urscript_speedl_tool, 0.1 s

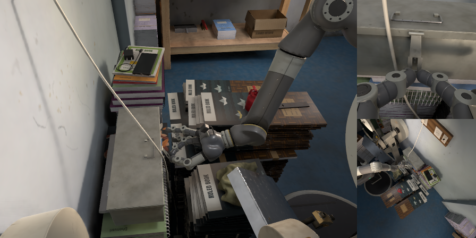R -12 686 528, -93 37 -8, -9 0 100, 0, tips 0 -13 174, 30 99 174, 0 10 177, -30 99 175. Camera 1421, 0 69 72, 100 0 0

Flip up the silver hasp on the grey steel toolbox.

speedl(in_tool([0.015, 0.000, -0.061, 0.01, -0.24, -0.04]), a=5)
rq_move(255)
set_thumb([0.000, 0.000, 0.000])
set_index([0.000, 0.000, 0.000])
set_middle([0.000, 0.000, 0.000])
set_ring([0.000, 0.000, 0.000])
